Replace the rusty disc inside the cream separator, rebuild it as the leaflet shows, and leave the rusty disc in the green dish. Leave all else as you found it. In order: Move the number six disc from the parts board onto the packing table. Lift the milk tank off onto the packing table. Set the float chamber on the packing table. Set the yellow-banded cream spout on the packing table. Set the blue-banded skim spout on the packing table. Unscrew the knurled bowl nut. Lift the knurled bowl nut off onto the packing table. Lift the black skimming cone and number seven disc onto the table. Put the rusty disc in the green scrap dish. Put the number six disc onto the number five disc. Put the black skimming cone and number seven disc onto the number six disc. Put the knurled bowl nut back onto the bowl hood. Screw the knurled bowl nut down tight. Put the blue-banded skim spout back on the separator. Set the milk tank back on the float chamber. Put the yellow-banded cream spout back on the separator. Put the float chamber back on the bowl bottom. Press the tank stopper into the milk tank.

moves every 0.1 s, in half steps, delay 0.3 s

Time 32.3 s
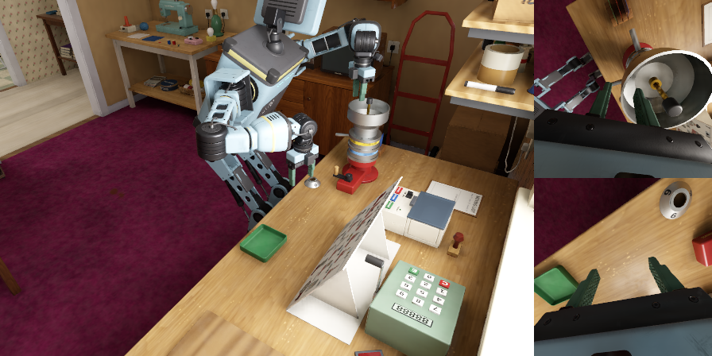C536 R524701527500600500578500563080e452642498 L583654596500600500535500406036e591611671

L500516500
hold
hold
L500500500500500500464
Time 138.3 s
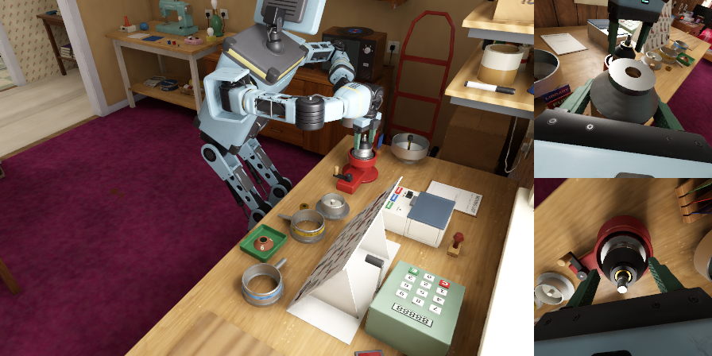C536 R589695580500600500578500563080e528636532 L586691621510534406401500490085e581653747

R456428461500484500500
R439458445500484500500
R426490433502484501500 L500490500
R423516430502484501500e425514431 L500472500
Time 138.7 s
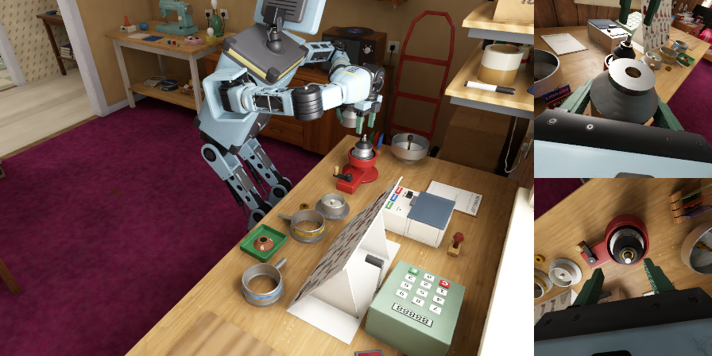C536 R587676577500600500573500568058e525626530 L586691621510533406401500490085e581653747

R424534433499484502500e422518438 L501450492e502482501
R425546435499484502500e422526445 L502428481e517452486
R429554437501484503500e421532451 L502426460
R431556438502484501500 L508428430
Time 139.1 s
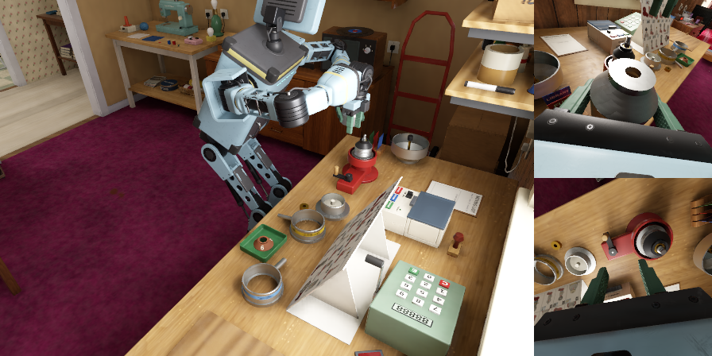C536 R572672563501600500564499577050e511626516 L586688621510533406401500490085e581651747

R433560438500484500500 L511454409
R434566441499484502500 L510482400
R437566445500484500500 L511492398
R439570445500486500500 L511498398
